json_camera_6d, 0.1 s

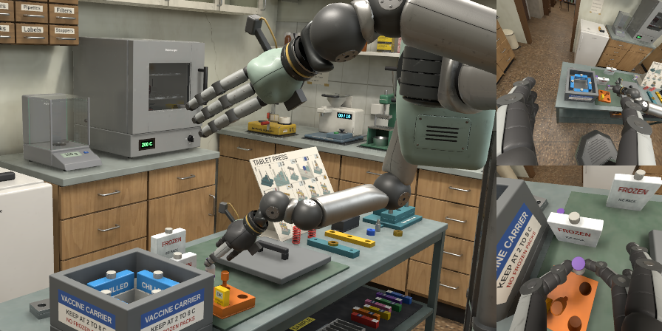R -91 242 1592, -67 61 42, 39 -19 90, 15, tips 0 -18 144, 23 78 145, 0 14 146, -23 78 145. L -22 -93 985, -61 36 70, 66 -26 71, 126, tips 0 76 145, 23 -74 147, 0 -74 147, -23 -74 147. Base. Camera 678, 5 -98 -20
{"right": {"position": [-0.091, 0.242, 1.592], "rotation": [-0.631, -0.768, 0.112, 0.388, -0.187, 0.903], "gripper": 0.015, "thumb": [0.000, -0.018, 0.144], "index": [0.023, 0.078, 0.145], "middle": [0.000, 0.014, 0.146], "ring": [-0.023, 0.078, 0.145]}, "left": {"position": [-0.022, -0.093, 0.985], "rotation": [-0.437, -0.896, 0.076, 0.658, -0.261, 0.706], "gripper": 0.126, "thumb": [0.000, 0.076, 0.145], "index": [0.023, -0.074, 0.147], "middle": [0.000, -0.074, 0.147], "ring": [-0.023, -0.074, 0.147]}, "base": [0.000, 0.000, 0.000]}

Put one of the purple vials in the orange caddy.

{"right": {"position": [-0.095, 0.249, 1.556], "rotation": [-0.644, -0.762, 0.060, 0.314, -0.192, 0.930], "gripper": 0.000, "thumb": [0.000, -0.009, 0.141], "index": [0.023, 0.078, 0.145], "middle": [0.000, 0.001, 0.141], "ring": [-0.023, 0.078, 0.145]}, "left": {"position": [-0.022, -0.093, 0.986], "rotation": [-0.437, -0.896, 0.077, 0.658, -0.260, 0.706], "gripper": 0.126, "thumb": [0.000, 0.076, 0.145], "index": [0.023, -0.074, 0.147], "middle": [0.000, -0.074, 0.147], "ring": [-0.023, -0.074, 0.147]}, "base": [0.000, 0.000, 0.000]}
